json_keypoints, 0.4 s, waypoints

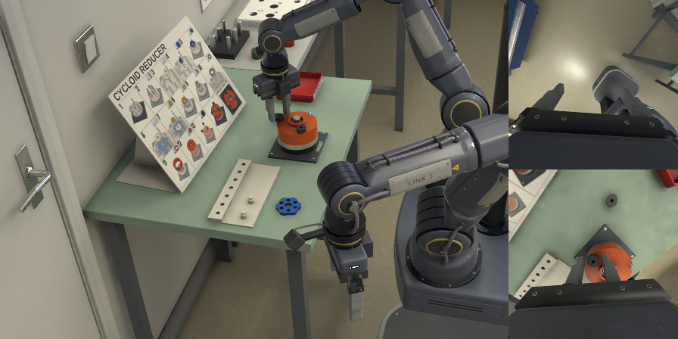R 517 -192 97, 0 0 -100, -68 -74 0, 34. L 202 461 200, 0 0 -100, 47 -88 0, 110. Base. Camera -10 1367 1186, 29 -74 -61, -95 -30 -9
{"right": {"points": [517.7, -192.1, 216.8, 535.5, -172.2, 96.8, 499.2, -211.7, 96.8]}, "left": {"points": [202.2, 461.2, 320.0, 233.2, 403.5, 200.3, 171.7, 518.0, 199.7]}, "base": [0.0, 0.0, 0.000]}

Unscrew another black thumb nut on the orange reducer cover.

{"right": {"points": [516.9, -191.5, 216.9, 528.0, -179.8, 96.9, 506.6, -203.1, 96.8]}, "left": {"points": [202.0, 461.0, 320.0, 233.2, 403.4, 200.4, 171.7, 517.9, 199.7]}, "base": [0.1, 0.0, 0.000]}
